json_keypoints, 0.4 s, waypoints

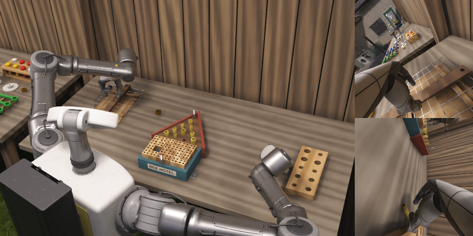R 662 -340 36, 62 -24 -75, 36 93 0, 12, tips 16 31 122, 18 71 124, 7 47 80, -11 44 71. L 614 482 71, 0 0 -100, 33 -94 0, 25, tips 14 -22 134, 17 -79 136, 6 -47 80, -11 -44 71. Base. Camera -511 -834 1188, 62 51 -60, 61 -79 -4
{"right": {"points": [587.8, -311.5, 125.0, 656.6, -355.3, 35.5, 668.2, -325.6, 35.6], "thumb": [16.4, 31.0, 122.3], "index": [17.7, 70.9, 123.8], "middle": [7.1, 47.2, 79.7], "ring": [-10.7, 43.5, 71.4]}, "left": {"points": [614.4, 482.3, 190.5, 621.7, 461.1, 70.5, 606.8, 503.8, 70.6], "thumb": [13.8, -21.6, 134.0], "index": [16.7, -79.4, 135.7], "middle": [6.2, -46.6, 80.0], "ring": [-10.7, -43.8, 71.4]}, "base": [0.0, 0.0, 0.000]}

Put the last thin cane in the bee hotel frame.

{"right": {"points": [594.1, -309.2, 96.9, 660.7, -356.6, 7.7, 673.5, -328.7, 7.7], "thumb": [16.1, 31.3, 122.5], "index": [17.5, 70.6, 123.9], "middle": [7.1, 47.3, 79.9], "ring": [-10.6, 43.5, 71.8]}, "left": {"points": [614.6, 482.3, 190.6, 621.8, 460.9, 70.5, 606.8, 503.9, 70.6], "thumb": [13.7, -22.0, 134.7], "index": [16.5, -79.6, 135.7], "middle": [6.1, -46.6, 80.1], "ring": [-10.7, -43.9, 71.4]}}
